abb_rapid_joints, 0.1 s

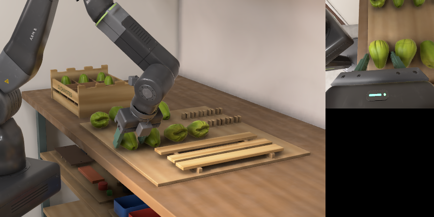R joints 71 36 97 31 73 -142, 220 -311 32, 35 48 -80, 81 -58 1, 64. Torso joints 381. Camera -1004 -939 505, 88 38 -27, 40 -92 1
MoveAbsJ [71.2,36.2,96.7,30.5,72.7,-141.7], vmax, fine, tool0;
g_MoveTo 63.7;
Set_torso [381.0];

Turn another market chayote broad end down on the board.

MoveAbsJ [71.2,36.8,96.5,30.8,73.0,-142.0], vmax, fine, tool0;
g_MoveTo 59.7;
